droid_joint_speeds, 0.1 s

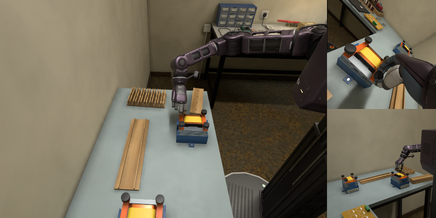R joints 78 15 -93 61 119 -65 -75, 516 44 116, 0 1 -100, -37 93 1, 19, tips 13 23 105, 20 55 106, 5 55 106, -8 34 56, -18 33 50. Torso joints 753. Base. Camera 382 652 662, 25 -71 -66, -94 -34 1

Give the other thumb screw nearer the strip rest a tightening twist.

[0.04, 0.28, -0.13, 0.59, -0.33, 0.68, 1.09, 0.98, 0.013, 0.068, -0.043, -0.003, -0.038, -0.017, -0.001, -0.033, -0.019, 0.000, 0.000, 0.000, 0.000, 0.000, 0.000, 0.000, 0.000, 0.000, 0.00]
